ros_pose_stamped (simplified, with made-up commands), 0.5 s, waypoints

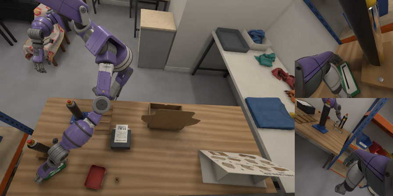R 363 -193 120, 0 1 -100, 71 71 0, 68, tips 15 5 124, 21 88 125, 4 88 125, -12 88 122. L 639 448 19, 1 0 -100, -100 5 -1, 96, tips 15 22 117, 21 -116 118, 4 -116 120, -12 -117 116. Base. Camera 372 782 937, -43 -32 -84, -73 67 12
right_pose: {position: {x: 0.3627, y: -0.1933, z: 0.1204}, orientation: {x: -0.383, y: -0.924, z: -0.002, w: 0.002}}
right_gripper: {position: 0.0680}
right_thumb: {thumb_x: 0.0150, thumb_y: 0.0051, thumb_z: 0.1242}
right_index: {index_x: 0.0210, index_y: 0.0879, index_z: 0.1255}
right_middle: {middle_x: 0.0042, middle_y: 0.0883, middle_z: 0.1249}
right_ring: {ring_x: -0.0122, ring_y: 0.0880, ring_z: 0.1219}
left_pose: {position: {x: 0.6388, y: 0.4476, z: 0.0185}, orientation: {x: -0.688, y: 0.726, z: -0.002, w: 0.002}}
left_gripper: {position: 0.0960}
left_thumb: {thumb_x: 0.0151, thumb_y: 0.0224, thumb_z: 0.1174}
left_index: {index_x: 0.0212, index_y: -0.1158, index_z: 0.1184}
left_middle: {middle_x: 0.0038, middle_y: -0.1165, middle_z: 0.1197}
left_ring: {ring_x: -0.0124, ring_y: -0.1170, ring_z: 0.1157}
base: {forward: 0.0000, left: 0.0000, turn_left: 0.000}

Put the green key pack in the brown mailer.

right_pose: {position: {x: 0.3627, y: -0.1929, z: 0.1203}, orientation: {x: -0.383, y: -0.924, z: -0.002, w: 0.002}}
right_gripper: {position: 0.0675}
right_thumb: {thumb_x: 0.0149, thumb_y: 0.0054, thumb_z: 0.1243}
right_index: {index_x: 0.0210, index_y: 0.0878, index_z: 0.1255}
right_middle: {middle_x: 0.0042, middle_y: 0.0887, middle_z: 0.1250}
right_ring: {ring_x: -0.0122, ring_y: 0.0882, ring_z: 0.1219}
left_pose: {position: {x: 0.6388, y: 0.4476, z: 0.0105}, orientation: {x: -0.688, y: 0.726, z: -0.003, w: 0.004}}
left_thumb: {thumb_x: 0.0150, thumb_y: 0.0183, thumb_z: 0.1204}
left_index: {index_x: 0.0213, index_y: -0.1055, index_z: 0.1245}
left_middle: {middle_x: 0.0038, middle_y: -0.1070, middle_z: 0.1246}
left_ring: {ring_x: -0.0123, ring_y: -0.1084, ring_z: 0.1211}
base: {forward: -0.0002, left: 0.0001, turn_left: 0.000}
